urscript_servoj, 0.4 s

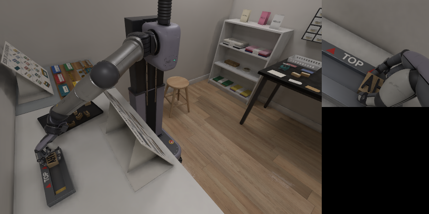R joints 90 50 -50 89 -34 57 107, 177 -655 834, 48 0 -88, -2 -100 -1, 20, tips 12 16 104, 12 61 105, 5 37 53, -9 36 46. Torso joints 819. Base. Camera 705 -529 1416, -60 49 -63, 61 79 4
servoj([1.5625, 0.8749, -0.8656, 1.5486, -0.5979, 0.9988, 1.8633])
rq_move(190)
set_thumb([0.012, 0.016, 0.104])
set_index([0.012, 0.061, 0.105])
set_middle([0.005, 0.037, 0.053])
set_ring([-0.009, 0.036, 0.046])
set_torso([0.819])
set_base([0.000, 0.000, 0.0000])

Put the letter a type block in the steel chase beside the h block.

servoj([1.6123, 0.8482, -0.9403, 1.5983, -0.6254, 1.0254, 1.8958])
rq_move(167)
set_thumb([0.012, 0.011, 0.104])
set_index([0.013, 0.067, 0.105])
set_middle([0.005, 0.037, 0.055])
set_ring([-0.009, 0.036, 0.048])
